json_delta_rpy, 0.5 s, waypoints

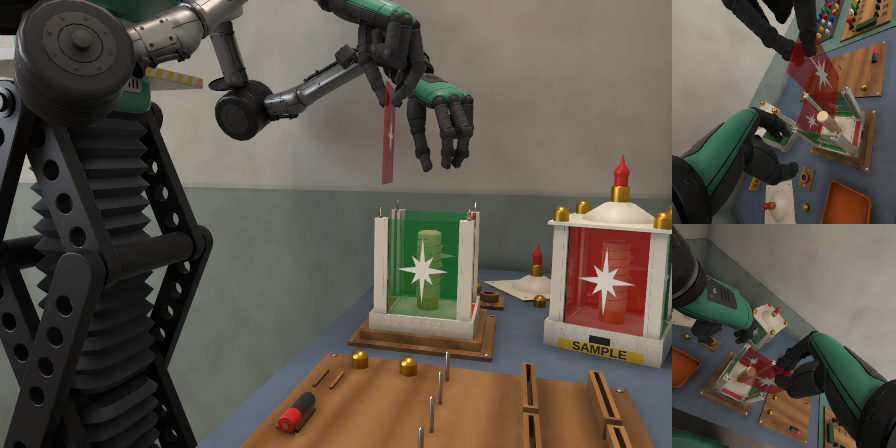R 373 69 1101, 7 0 -100, 100 -1 7, 0, tips 14 39 124, 24 51 126, 6 54 124, -10 42 56, -22 42 51. L 418 183 1021, 13 -2 -99, -70 71 -11, 41, tips 15 -19 125, 24 -75 125, 6 -75 125, -10 -40 66, -22 -39 60. Base. Camera 523 -604 1028, -31 94 -13, 95 31 0

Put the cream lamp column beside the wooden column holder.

{"right": {"position": {"x": 35.0, "y": -121.5, "z": 1.5}, "rotation": {"roll": -0.7, "pitch": 0.3, "yaw": 0.0}, "thumb": {"thumb_x": 3.0, "thumb_y": 13.0, "thumb_z": -5.0}, "index": {"index_x": -2.5, "index_y": -7.0, "index_z": -3.0}, "middle": {"middle_x": -0.5, "middle_y": -4.4, "middle_z": -1.9}, "ring": {"ring_x": 0.0, "ring_y": 1.0, "ring_z": -1.0}, "little": {"little_x": 0.7, "little_y": -0.8, "little_z": 0.5}}, "left": {"position": {"x": 2.9, "y": -93.5, "z": -26.0}, "rotation": {"roll": -0.5, "pitch": -1.7, "yaw": 0.0}, "thumb": {"thumb_x": 0.6, "thumb_y": -0.1, "thumb_z": 0.0}, "index": {"index_x": 0.0, "index_y": -0.1, "index_z": 0.0}, "middle": {"middle_x": 0.0, "middle_y": -0.1, "middle_z": 0.0}, "ring": {"ring_x": -0.1, "ring_y": 0.2, "ring_z": 0.4}, "little": {"little_x": 0.7, "little_y": -0.6, "little_z": 0.1}}, "base": {"forward": -0.1, "left": -0.1, "turn_left": 0.0}}
